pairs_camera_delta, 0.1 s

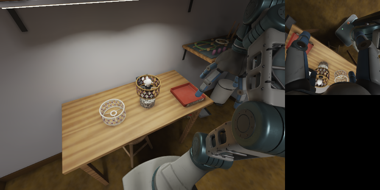R 306 -26 470, 0 71 71, -95 22 -22, 160, tips 0 -93 158, 93 0 158, 0 93 158, -93 0 158. Base. Head -18 45. Camera 699, 0 -71 -71

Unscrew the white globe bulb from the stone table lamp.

position x=+0 y=-1 z=-1
